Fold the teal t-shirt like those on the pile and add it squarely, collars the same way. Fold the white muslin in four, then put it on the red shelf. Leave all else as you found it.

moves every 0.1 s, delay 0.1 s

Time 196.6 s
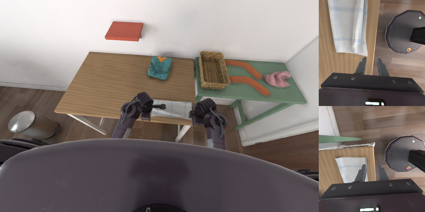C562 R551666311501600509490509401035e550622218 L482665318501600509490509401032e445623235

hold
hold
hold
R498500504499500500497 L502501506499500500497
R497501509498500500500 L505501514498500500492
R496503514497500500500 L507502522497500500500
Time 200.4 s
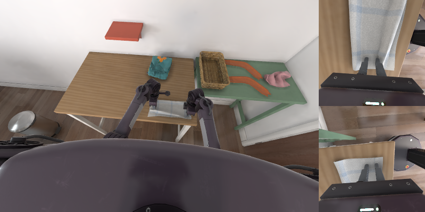C562 R548682328500600493490493401018e553623243 L490682344499600493490493401021e454619266

R499501496 L500502497
R499502495501500500505 L499502495502500499508
R499502495 L499501494
R499502495501500500506 L499501493501500500508
R499502495 L499501494
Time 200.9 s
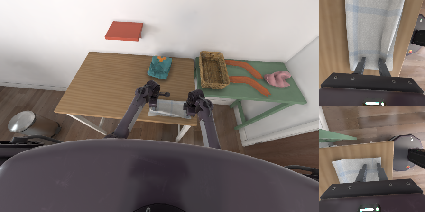C562 R548682327500600495489495401029e554623241 L490682342500600496490496401037e453620264

R500502495500500500505 L499501494500499500508
R500501495 L499502494
R499502495500500500500 L499502495500500500500
R499502495 L498502494
L498502494500500500500
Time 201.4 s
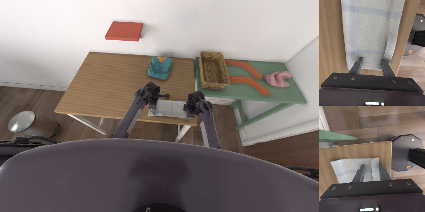C562 R548682326500600497489497401040e554623239 L490682340500600497490497401053e452621261

hold
R500502497
hold
hold
R500501497500500500500
R500501497502500501500 L500502498500500501500
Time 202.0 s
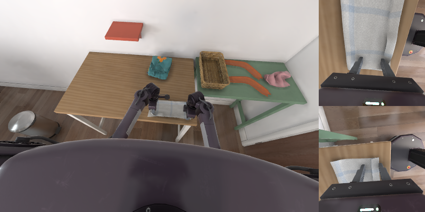C562 R547682325500600497489497401040e554624238 L490682339500600498490498401053e451621260

R500502497504499500500 L500502498500500501507
R500502497505499500500
R500502498503500500490 L499502497500500500513
R500503498501501500494 L499503495
R500503497501500500487 L499503496499500500508
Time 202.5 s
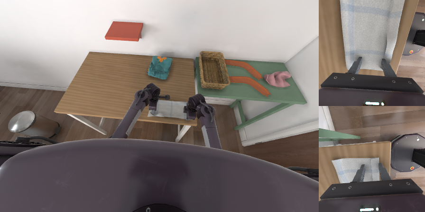C562 R548682325500600504490504401040e556624234 L490682339499600499490499401064e450622260

R499503496 L499503495
R499503496501500500490 L499503495500500500507
R500503495 L499503495
R500503495501500500490 L499503495499500500507
R500503495501500500490 L499503494
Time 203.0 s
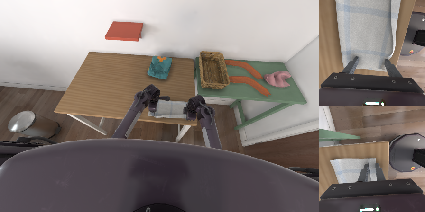C562 R547682324500600505490505401020e557624233 L490682337500600499490499401078e450622258

R500503494501500500492 L499503495499500500506
R499503494501500500495 L498503494
R499503495 L498503494499500500507
R499503494 L498503494
R499503494500500500500 L499503495
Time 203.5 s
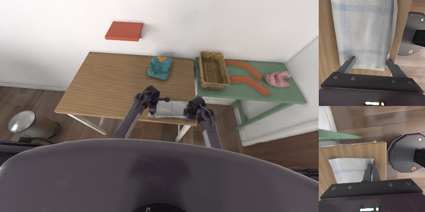C562 R547682322500600507490507401002e558624230 L489682335500600499490499401098e449623256

R499503495 L499503494
R500504496 L499503494
hold
R500503497
hold
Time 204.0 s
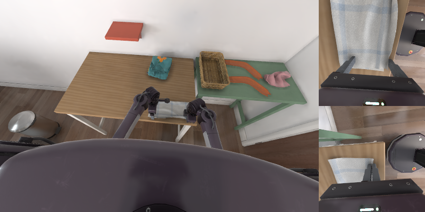C562 R547682321500600508490508401002e558624228 L489682334500600500490500401098e449623255

L499504497
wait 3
R500501497502500499500 L499503497
R500500498504500499500
R500499498507500499500
R500497499510501499500 L499502496497500501503
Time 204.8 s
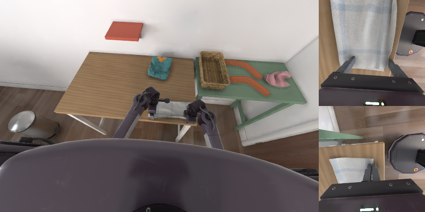C562 R547682320501599512490513401002e560623226 L489682334500600500490500401098e448623255

R501496500512500499500
R500496500513500499500 L499503496498500500506
R499496499514500498500 L499503495
R499497499514500498500
R499498500514500499500 L499503496
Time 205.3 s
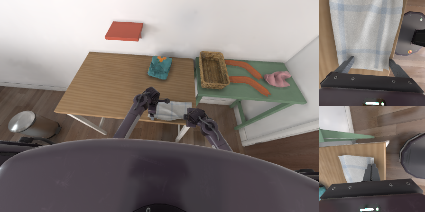C562 R547680320505593536491536407002e580619220 L489682333500600499490499401104e449623254

R499498499514500499500 L498503496498500500505
R499498498514500499500 L498503495
R500498499513500499505
R500499499509500499500
R500499499506500499507
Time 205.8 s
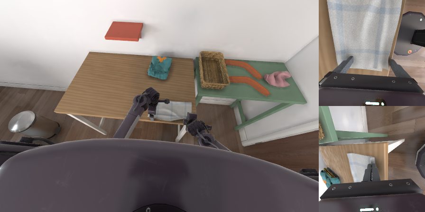C562 R547680320506581558491558419002e598609222 L489682332500600499489499401110e448623253

hold
R499499499501500500504
hold
R498500498
R498500497
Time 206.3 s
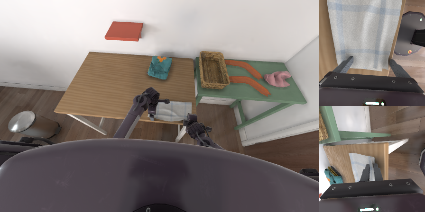C562 R547679320506579561491561422012e599609223 L489682332500600499489499401110e448623253

R499499496
R499499493 L499502497
R498500491
R498500490
R499499489
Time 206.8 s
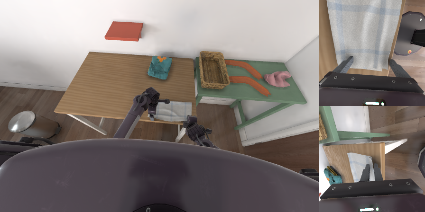C562 R547679317506579561492561421012e600608221 L489682332500600499489499401110e448623253

R498499489499500500500 L499501497
R498498489498500500506 L499499497
R498495490496500500500 L498494497
R498492490493500500509 L498487497500500500497
R498489493492500501500 L499483497501500500500
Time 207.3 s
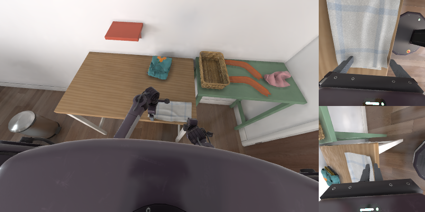C562 R546678311506582557491557418012e602606219 L489680331500600498490498401109e449623253

R498488496491500501508 L500482498502500500489
R498487498490500501500 L500482499503500500500
R499487500488500501503 L501483500504500500485
R499486501488500501500 L501484500505500499500
R500485500488500501500 L502484500505500499493
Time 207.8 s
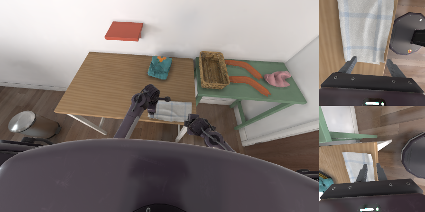C562 R546671310504592540490540409027e594610213 L489671331500600504490504401090e449623250

R500486501489500501500 L503484501505500500500
R500487502490500500503 L503485502504500500496
R500488503491500500500 L503488502503500499500
R500491503494500501500 L502492502502500499500
R500495501497500500500 L501495500
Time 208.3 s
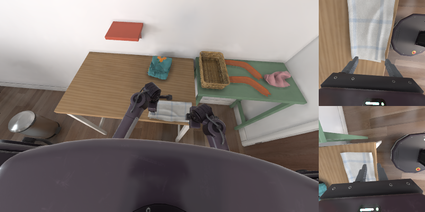C562 R546664311502598522490522403030e564621212 L491663332501599511490511401079e447623249

L500497499501500500500
R500500499500500500500 L500499499
hold
hold
hold
hold
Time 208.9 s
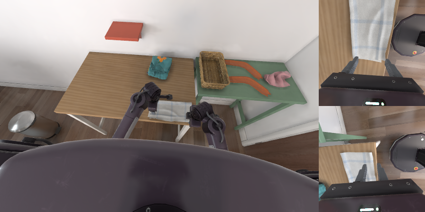C562 R546664311502598520490520403030e560621213 L491662332501599512490512401079e447623249

R499497499 L500498499
R499491499e500492501 L500492499e502492502
R499483499e501483501 L500483499e502483502
R500477499e499479502 L500477499e502479501
R500474499e496480502 L499474499e503479501
R500476499e497480502 L499475499e502479501
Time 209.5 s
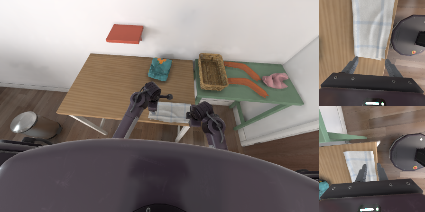C562 R546663311502598520490520403030e559621213 L491662332501599512490512401079e448623249

R500479499e500480502 L500479499e500479502
R500480499e501480501 L500481499e500480502
R500480499e501481502 L500480499e500480501
R499484499e502481501 L500483499e499480501
R499491499e503485501 L499491499e498485501
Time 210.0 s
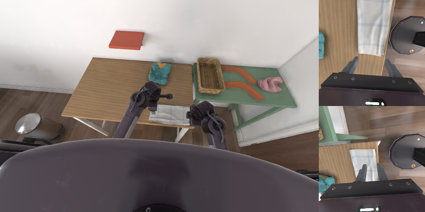C562 R546662311502598520490520403030e559621213 L491661332501599512490512401079e448623249

hold
hold
hold
L500498499
hold
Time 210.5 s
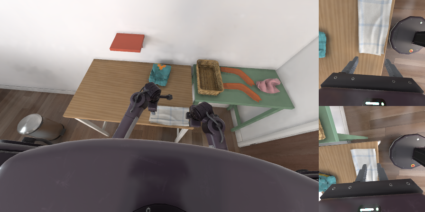C562 R546664311502598520490520403030e560621213 L491663332501599512490512401079e447623249

B500503496
B502510486
B504519472
B505529459
B507537448
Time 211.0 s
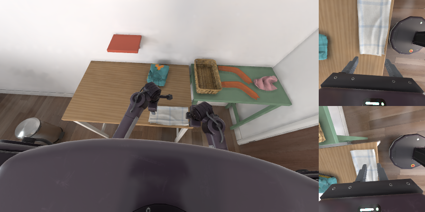C562 R545664312502598520490520403030e558621214 L491662333501599512490512401079e446624250

B509543440
B510547433
B510550429
B511550428
B511549429
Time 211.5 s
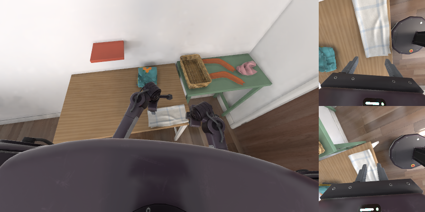C562 R546663312502598520490520403030e560621214 L491662333501599512490512401079e448623250

B510546434
B509542441
B507535450
B505527461
B503518474
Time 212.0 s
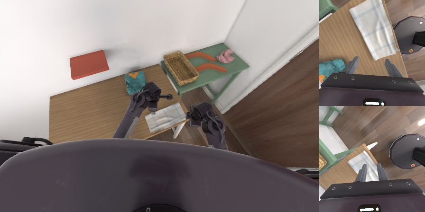C562 R547663311503598520490520403030e561621213 L492662332501599512490512401079e449623249

B502508488
hold
hold
hold
hold
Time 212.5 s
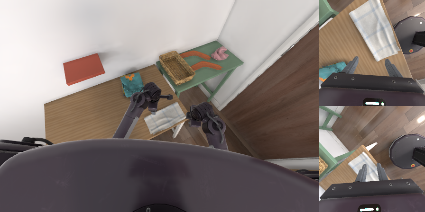C562 R546663311502598520490520403030e560621213 L491662332501599512490512401079e447623249

hold
hold
hold
hold
R495501501500503502500 L502501501500503500497
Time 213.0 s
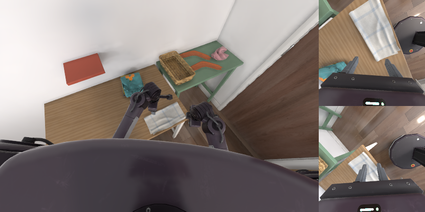C562 R546663311502598520490520403030e560621213 L491662332501599512490512401079e448623249

R489503503501506503500 L504504503499506500500
R483505506501508505500 L506506505498509500500
R480507507501510506500 L508508506498512500500
R477508508501512507500 L509510507498513499490
R476509507501514508503 L509511507498514499484
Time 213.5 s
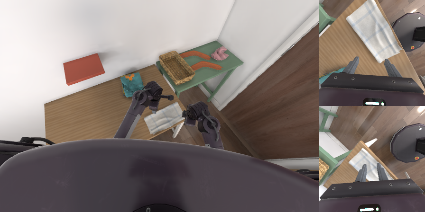C562 R539666314498598521476520405030e559622215 L494665335502600510476510403076e450623252

R476510507502514509500 L509511507498515500500
R479510507502514508500 L508511507498515500495
R480511507502514508500 L508511507498515500500
R481511506502513508500 L507512506498514500494
R483512505501513508500 L506513505497514499500
